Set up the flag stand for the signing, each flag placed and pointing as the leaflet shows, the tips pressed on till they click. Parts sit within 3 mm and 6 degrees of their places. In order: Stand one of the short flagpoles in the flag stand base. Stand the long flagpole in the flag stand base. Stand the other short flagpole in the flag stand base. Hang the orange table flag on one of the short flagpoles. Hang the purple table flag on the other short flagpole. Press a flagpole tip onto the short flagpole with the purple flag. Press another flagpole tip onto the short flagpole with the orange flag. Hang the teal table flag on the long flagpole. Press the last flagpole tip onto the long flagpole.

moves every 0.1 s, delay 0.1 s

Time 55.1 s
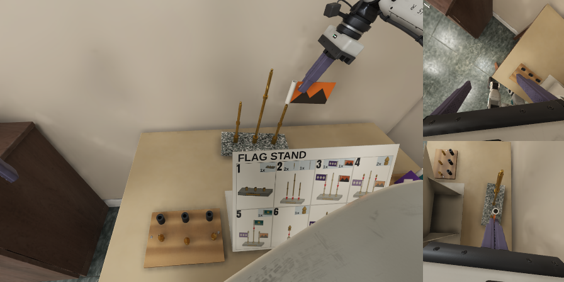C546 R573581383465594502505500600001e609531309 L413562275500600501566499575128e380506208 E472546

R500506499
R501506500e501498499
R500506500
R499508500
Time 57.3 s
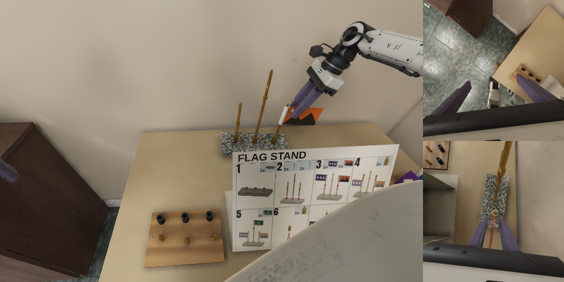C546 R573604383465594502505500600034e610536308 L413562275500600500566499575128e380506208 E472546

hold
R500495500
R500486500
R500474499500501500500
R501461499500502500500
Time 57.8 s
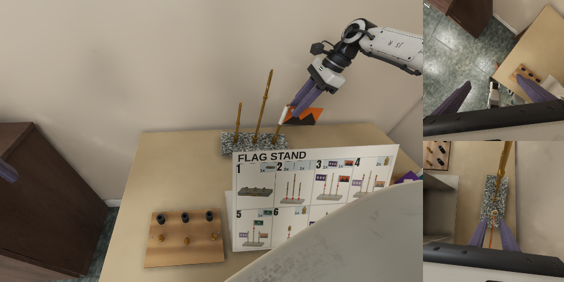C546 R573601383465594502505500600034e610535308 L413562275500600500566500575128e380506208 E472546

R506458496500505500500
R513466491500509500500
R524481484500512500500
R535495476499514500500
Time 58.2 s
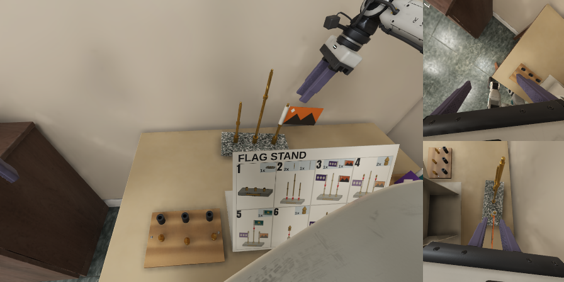C546 R576585381466594505513499599034e614533305 L413562275500600500566499575128e380506208 E472546

R540506472499515500500
R541514471500516500500
R541518472500516500500e520518458
R541520472499516500500e516519461
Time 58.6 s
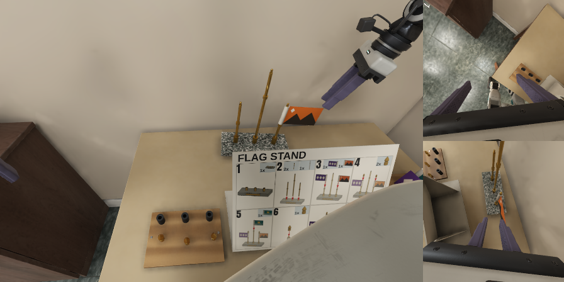C546 R592586370468594513536499593034e625538288 L413562275500600500566499575128e380506208 E472546

R540521473499516500500e513517460
R541521472499516500500e510515460
R541520472499515500500e507513460
R541520472500515500500e504513462
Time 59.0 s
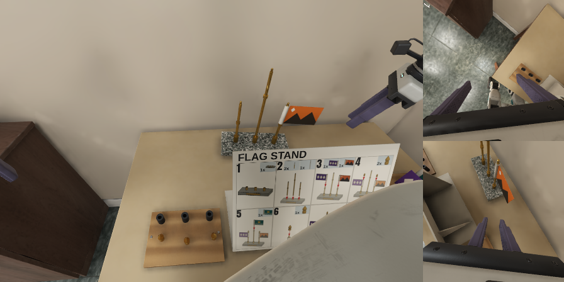C546 R611595357472594520558500582034e631545270 L413561275500600500566499575128e380506208 E472546

R541520472500516500500e502513462
R540520472500516500500e501509467
R542520472499516500500e499508469
R542520472499516500500e497508471
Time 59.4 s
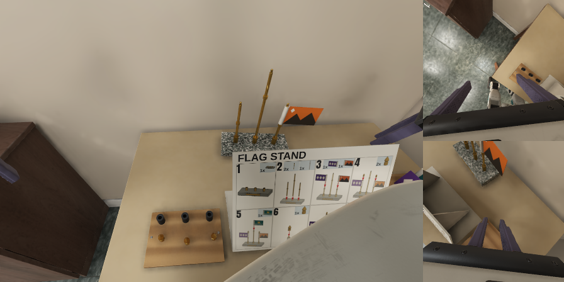C546 R629604345477594527576500566034e633551254 L413562275500600500566499575128e380506208 E472546

R541521472500516500500e496508472
R541520471500516499500e496507475
R542520471499517499500e495507478
R541520472500517500500e495506481
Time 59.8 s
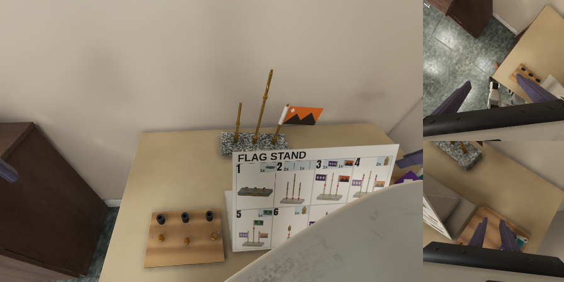C546 R647613333484594531589500545034e631555241 L413562275500600500566499575128e379506208 E472546

R539519473500515500500e495506485
R537518474500514499500e496507489
R529514480500512499500
R519509487500508500500
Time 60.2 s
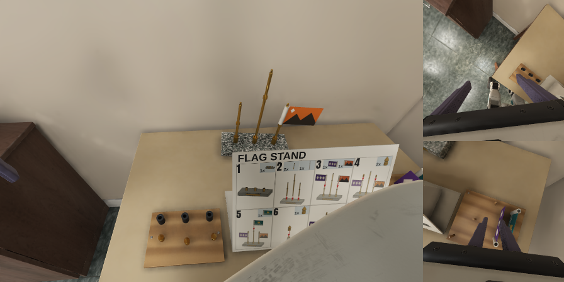C546 R664622321492594534597500523034e629558235 L413562275500600501566499575128e379506208 E472546

R511505493499504500500
hold
R501500500500500499500
hold
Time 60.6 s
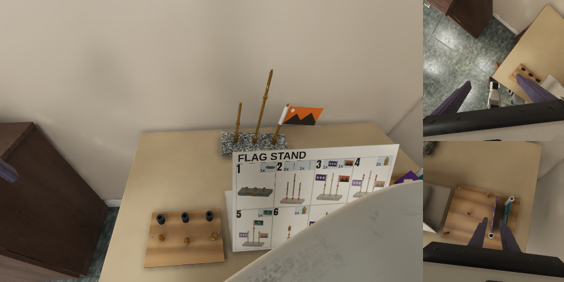C546 R670625317494594534599501515034e629558234 L413562275500600500566499575128e379506208 E472546

hold
R499506500
R499514500500501500500
R500522500
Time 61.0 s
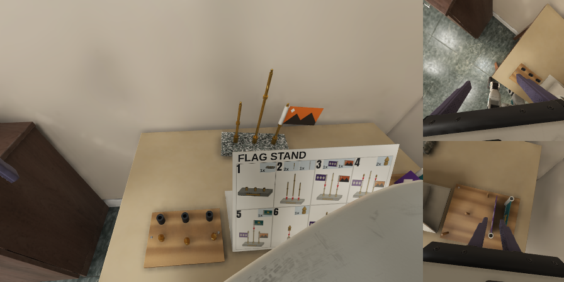C546 R670625317495594534599500515034e628558234 L413562275500600501566499575128e380506208 E472546

R501526499500501500500
R500522500500501500500
R500514500e498509503
R500506500
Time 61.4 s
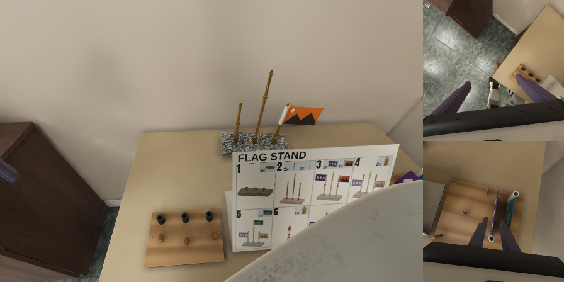C546 R670635317495594534599500513034e628562235 L413562275500600500566499575128e379506208 E472546

hold
hold
R500500500500500500466
hold
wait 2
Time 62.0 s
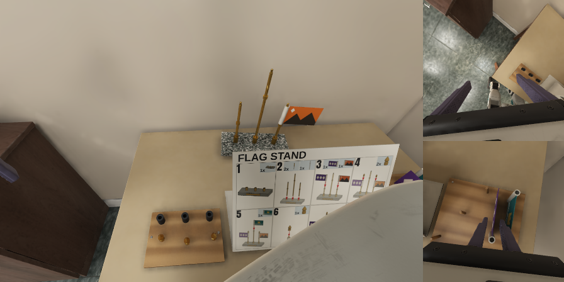C546 R670637317495594534599500513034e627563235 L413562275500600500566499575128e380506208 E472546

hold
hold
hold
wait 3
R500491500
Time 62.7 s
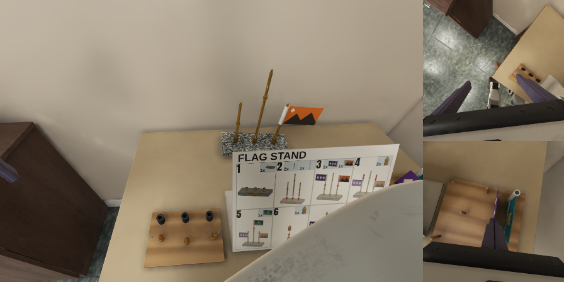C546 R670637317495594534599500513001e627563235 L413562275500600500566500575128e380506208 E472546

R500481500
R500472500
R499465500500499500500
R498458501500496500500e504484498
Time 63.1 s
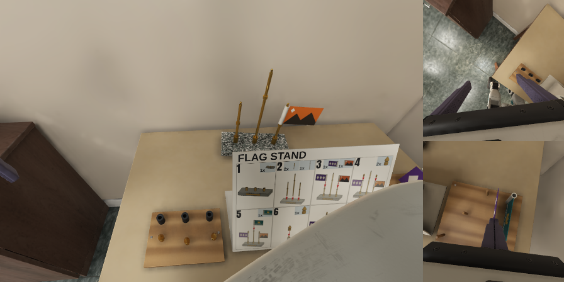C546 R670629317496594534599500513001e628560234 L413562275500600500566500575128e380506208 E472546

R495453503500493500500e505484502
R490451507500490500500e506482506
R484453512500489500500e506482509
R476458517500489500500e505486511
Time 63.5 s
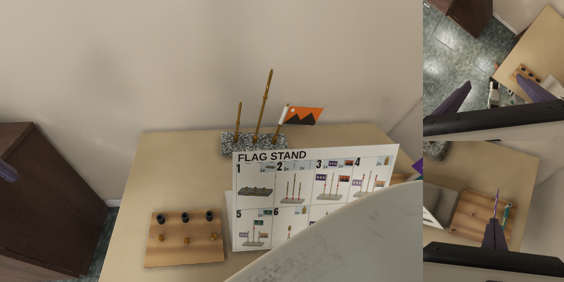C546 R668609318493594534597499523001e630552234 L413562275500600500566500575128e380506208 E472546

R469464522500489501500
R465471526500490501500
R462478529500490500500
R459484531500489500500e504494524
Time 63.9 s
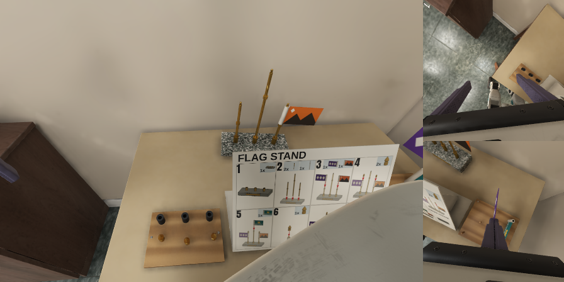C546 R655593327487594532592500538001e632546240 L413562275500600500566500575128e380506208 E472546

R458488532500489500500e503498527
R458489532500489501500
R458489531500489501500
R458488531500490500500
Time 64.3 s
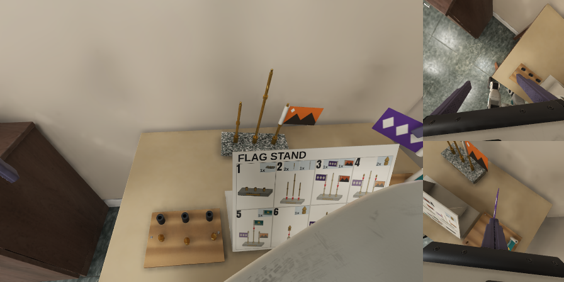C546 R637587341482594529585500553001e633544251 L413562275500600500566500575128e380506208 E472546

R458488531501490500500e498495534
R458489531501489501500e496496535
R458489531500489501500e493495539
R458488531500489500500
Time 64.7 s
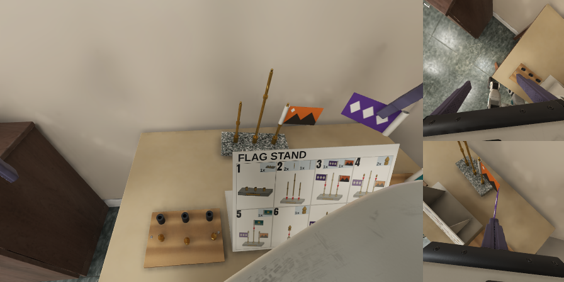C546 R618582355477594526575500566001e633541266 L413562275500600500566500575128e380506208 E472546

R459488532501490500500
R458489531501490500500
R458489531501489500500
R459489531500489500500
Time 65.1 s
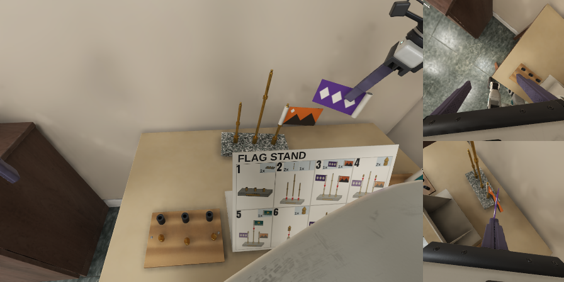C546 R599577369473594522563500577001e627538283 L413562275500600500566500575128e379507208 E472546

R459488531500490500500
R458489531501490500500
R458489530501490500500
R457489529501490500500
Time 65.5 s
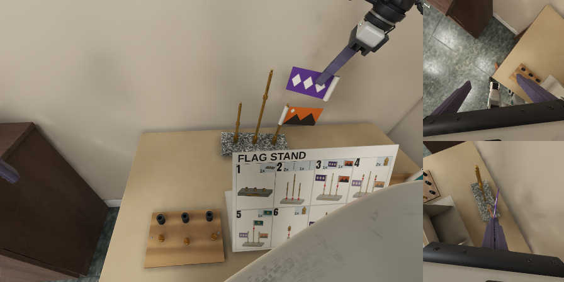C546 R581572382470594517550500587001e616534302 L413562275500600501566500575128e379507208 E472546

R455490527501489500500
R453492523501489500500
R451494518501490500500
R449497512501490500500
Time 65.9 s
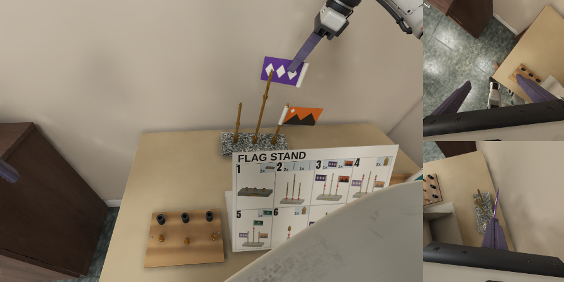C546 R561568394468594511534500594001e599530317 L413562275500600501566500575128e380506208 E472546

R448499506501490500500
R447504500501490500500
R449508496500490500500
R456516494500490500500e480501508
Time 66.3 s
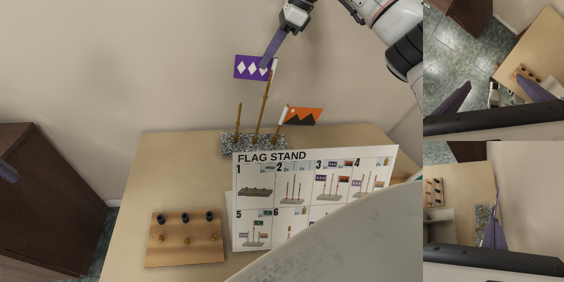C546 R538568397466594507519500598001e584528324 L413562275500600500566500575128e380506208 E472546

R465521495500491500500
R480520497500494501500
R492515499500497501500
R499508499
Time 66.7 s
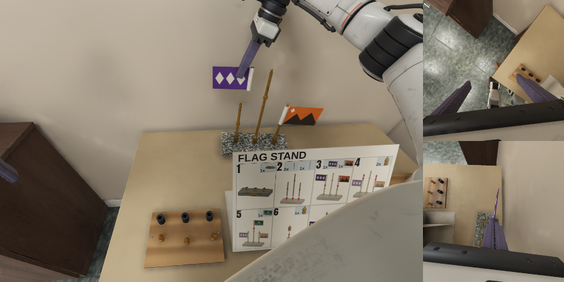C546 R523576395466594502506500600001e577530327 L413562275500600500566499575128e380506208 E472546

R500502500501499500500
hold
R500500500500500500500
R500500498
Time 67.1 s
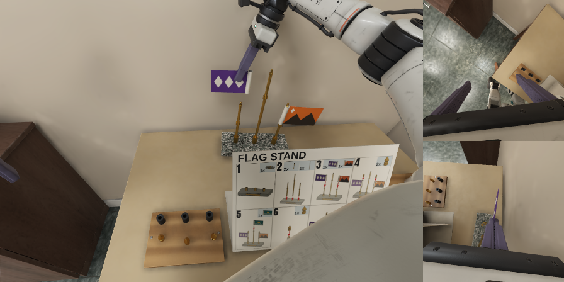C546 R522578395466594502505499600001e577531327 L413562275500600501566499575128e380506208 E472546

R495501492
R490503485
R488504484
R489504486
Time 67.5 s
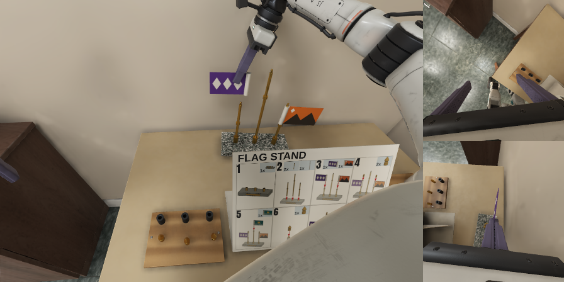C546 R520578391466594502505499600001e580531326 L413562275500600500566500575128e380506208 E472546

R492504489
R495504493
R497504497
R499505499
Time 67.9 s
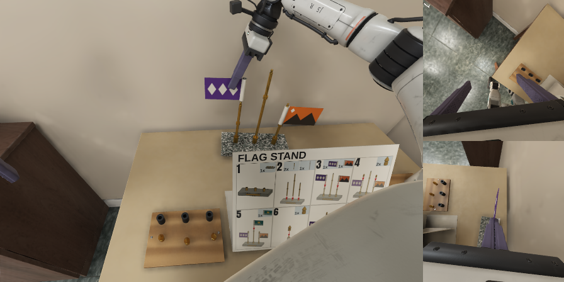C546 R516580386466594502505499600001e583533325 L413562275500600500566499575128e380506208 E472546

R500506499
R500506500
R500505500
R500506500
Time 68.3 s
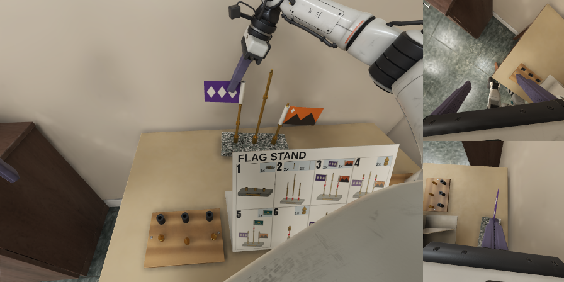C546 R516583386466594502505500600001e583534325 L413562275500600500566499575128e380506208 E472546

R500507500
R500509500
R500514500
R500519500
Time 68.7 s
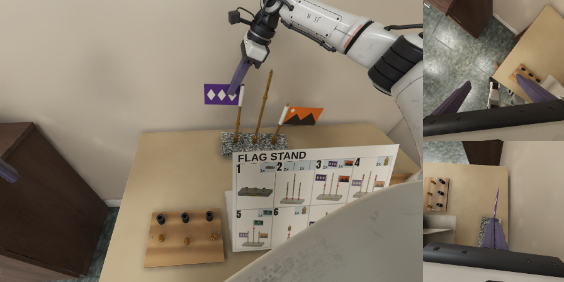C546 R516586386466594502505500600001e583535325 L413562275500600501566499575128e380506208 E472546

R500526500
R500531500
R501529501
R501523501
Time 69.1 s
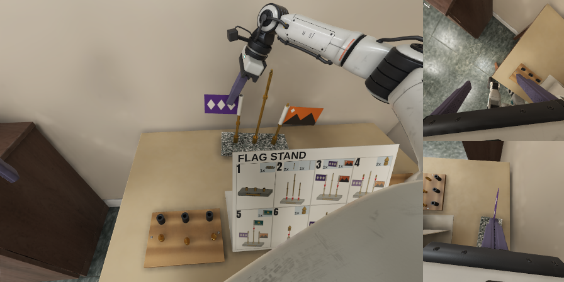C546 R516597386466594502505500600001e584539325 L413562275500600501566499575128e380506208 E472546

R500516500
R500509499
R500503500
hold
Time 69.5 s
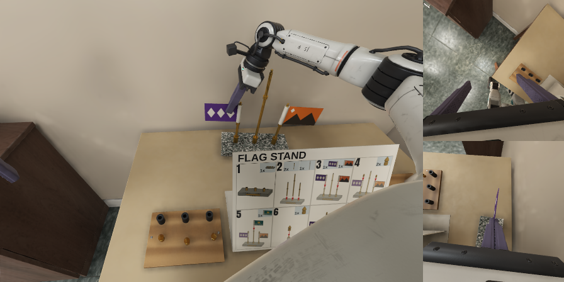C546 R516604386466594502505500600001e585542325 L413562275500600500566499575128e380506208 E472546

hold
R500500500500500500533
hold
hold
hold
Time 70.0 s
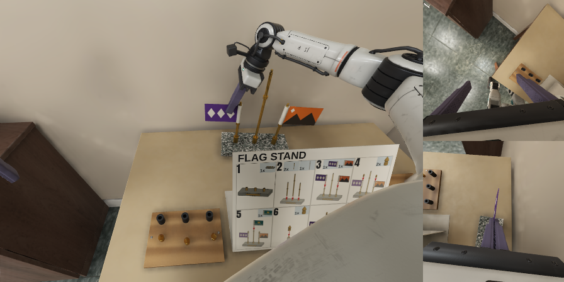C546 R516604386466594502505500600013e585542325 L413562275500600500566499575128e380506208 E472546

hold
hold
R500499500
R500492500
R500482500
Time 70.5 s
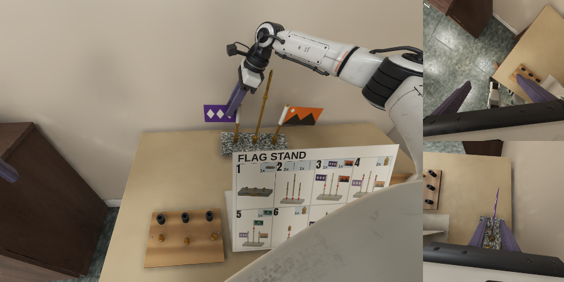C546 R516604386466594502505500600034e585542325 L413562275500600500566500575128e380506208 E472546

R500471500
R499465498
R496472493500503499500
R491485485499506498500
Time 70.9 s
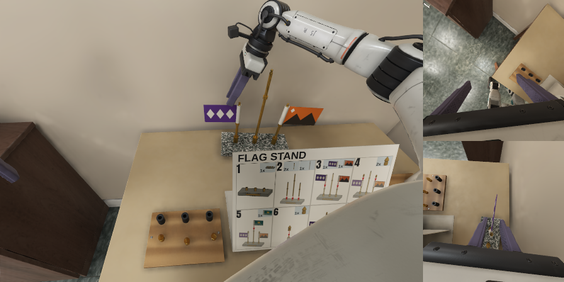C546 R516591385466594503506499600034e585538325 L413562275500600500566500575128e380506208 E472546

R485500474499509497500
R480510464499511496500
R478518460499512496500
R477521459499512496500e500501501
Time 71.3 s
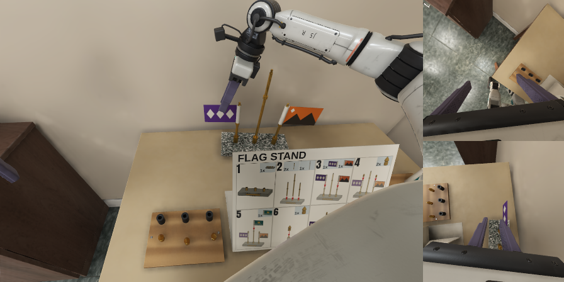C546 R509592373471596507520499598034e587537324 L413562275500600500566500575128e380506208 E472546

R477523459498513496500e493500503
R477522460498513496500
R478523460498513497500
R478523459497512497500
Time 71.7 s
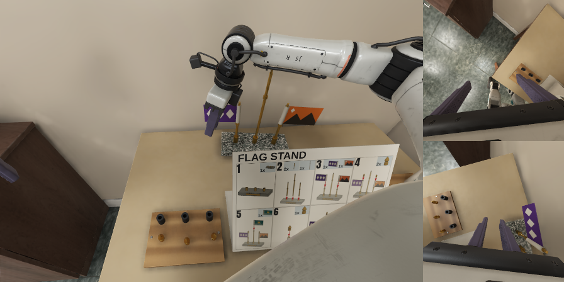C546 R499602355479597510539499592034e585538325 L413562275500600500566500575128e380506208 E472546

R478523459497512496500
R477522459497513496500
R477522459497513497500
R478523459497513497500
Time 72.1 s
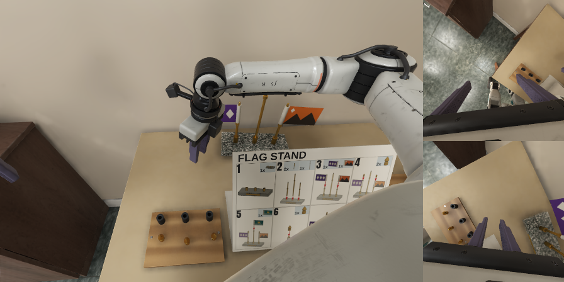C546 R489612337487599509556500583034e575541328 L413562275500600500566500575128e380506208 E472546

R478523459497513497500
R478522459497513497500
R477522458497512497500e462512500
R477522458497512497500e460513497
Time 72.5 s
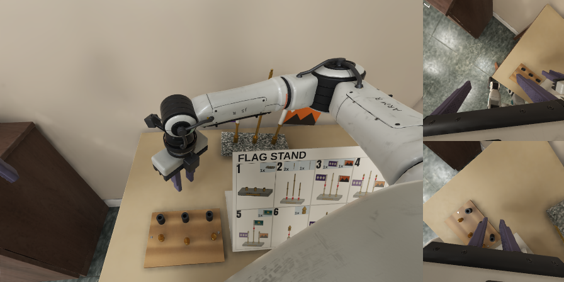C546 R479622318493600507571500571034e559547330 L413562275500600500566500575128e380506208 E472546

R477522459496513498500e461515494
R478522459496513498500e463518491
R479521462497512498500
R481518466497510499500
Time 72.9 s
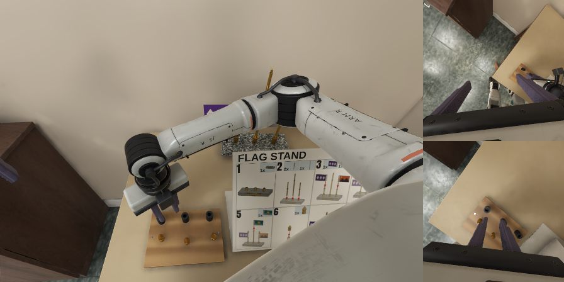C546 R469632300499600503583500556034e541554327 L413562275500600500566500575128e380506208 E472546

R487512476498507499500
R492507486499504500500
R496503494
hold
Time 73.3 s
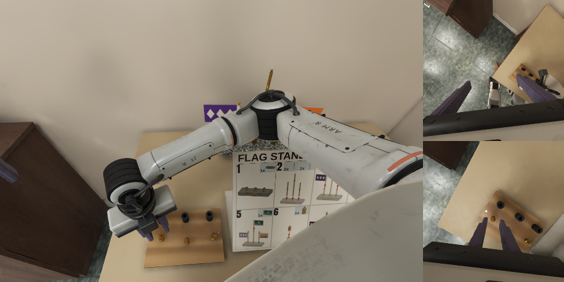C546 R464637291500600501588500548034e531559323 L413562275500600500566500575128e380506208 E472546

R500500499499500500500
hold
hold
R501506501
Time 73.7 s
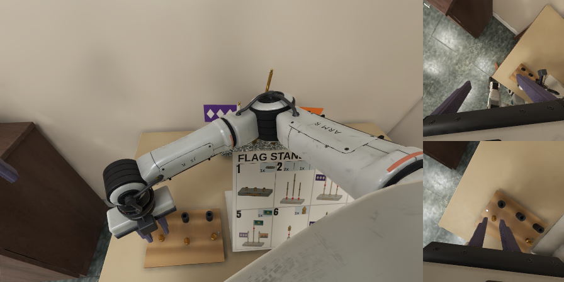C546 R464637291500600500588500547034e531560323 L413562275500600500566500575128e380506208 E472546

R501513501
R501520500
R500523500
R500519500
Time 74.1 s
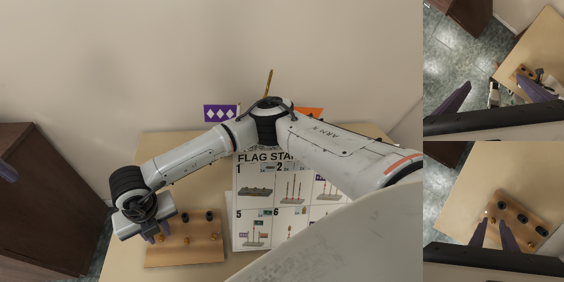C546 R464644291500600500588500548034e531562322 L413562275500600500566499575128e380506208 E472546

R500512500
R500506499
hold
hold
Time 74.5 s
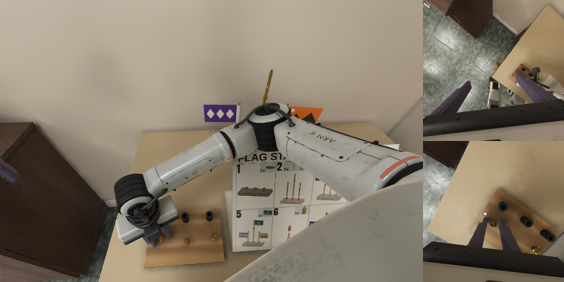C546 R464648291500600500588500548034e531565321 L413562275500600501566499575128e380506208 E472546

R500500501500500500466
hold
hold
hold
hold
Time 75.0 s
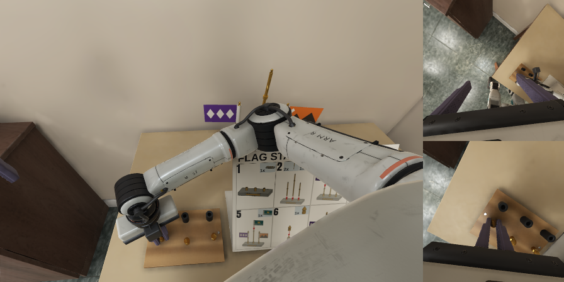C546 R464648291500600500588500548016e531565321 L413562275500600500566499575128e380506208 E472546

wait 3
R500491500
R501480501
R505468506500499500500
R510460514500497500500
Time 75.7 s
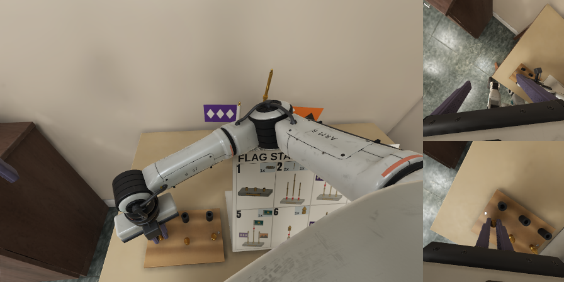C546 R464644291500600500588500548015e532563322 L413562275500600500566499575128e380506208 E472546

R516461524500497500500
R521466531500497499500
R524472536500497499500
R526476538500497499500
